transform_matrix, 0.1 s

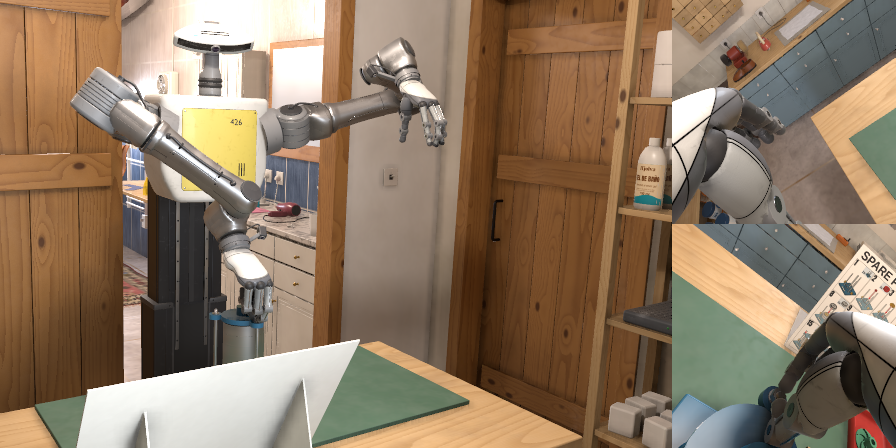R 616 -148 183, 0 1 -100, 100 1 0, 0, tips 18 38 122, 19 62 123, 7 47 73, -11 45 64. L 521 339 554, 0 0 -100, -100 0 0, 104, tips 9 10 133, 25 -112 135, 7 -113 135, -11 -113 131. Base. Camera 1878 -830 626, -81 56 -16, 56 83 4
right matrix: -0.011 1.000 -0.004 0.616 1.000 0.011 0.008 -0.148 0.008 -0.003 -1.000 0.183; gripper: 0.000; thumb: 0.018 0.038 0.122; index: 0.019 0.062 0.123; middle: 0.007 0.047 0.073; ring: -0.011 0.045 0.064
left matrix: 0.000 -1.000 -0.002 0.521 -1.000 0.000 0.001 0.339 -0.001 0.002 -1.000 0.554; gripper: 0.104; thumb: 0.009 0.010 0.133; index: 0.025 -0.112 0.135; middle: 0.007 -0.113 0.135; ring: -0.011 -0.113 0.131
base: 0.000 0.000 0.000

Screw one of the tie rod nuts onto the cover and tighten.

right matrix: 0.457 0.889 -0.003 0.616 0.889 -0.457 -0.001 -0.145 -0.002 -0.002 -1.000 0.182; thumb: 0.018 0.048 0.119; index: 0.021 0.054 0.119; middle: 0.007 0.047 0.070; ring: -0.011 0.045 0.061
left matrix: 0.000 -1.000 -0.002 0.521 -1.000 0.000 -0.001 0.340 0.001 0.002 -1.000 0.553
